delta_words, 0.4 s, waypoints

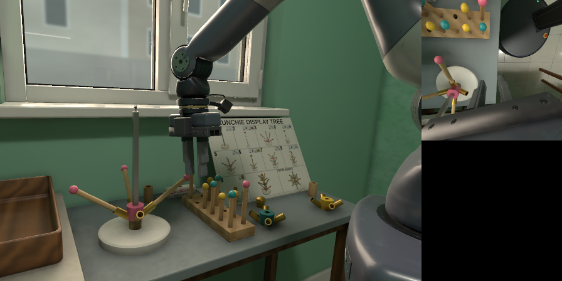R -23 167 581, 8 99 -10, 76 -13 -63, 27. Camera 357, 1 17 99, 100 -5 0

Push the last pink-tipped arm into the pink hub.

R right 67 down 1 away 49 tipnear 18 ccw 22 tipleft 8
